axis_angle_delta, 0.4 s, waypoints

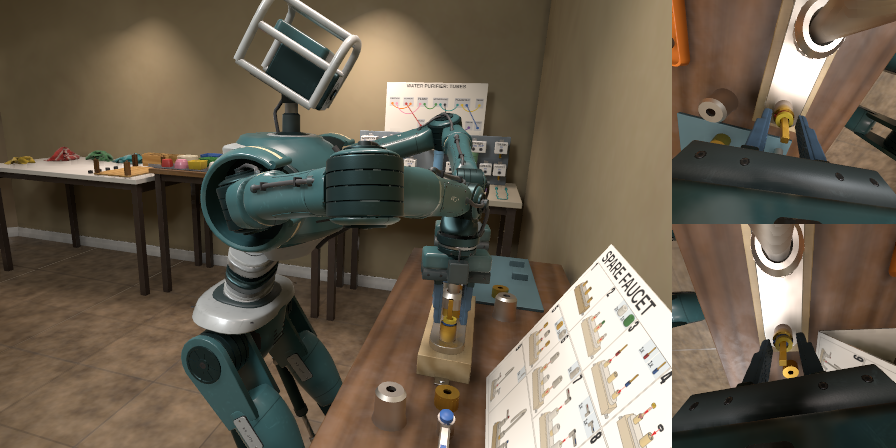R 390 -133 99, 0 0 -100, 98 18 0, 34. L 390 71 96, -2 1 -100, -100 -10 2, 34. Base. Camera 410 -904 458, -28 92 -26, 95 30 3

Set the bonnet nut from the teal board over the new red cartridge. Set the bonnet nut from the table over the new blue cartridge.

right position: 0.0 0.0 1.5; rotation: 0.00 0.01 1.00 4.3
left position: 0.1 0.0 1.8; rotation: 0.00 0.01 1.00 3.8
base: 0.0 0.0 0.0
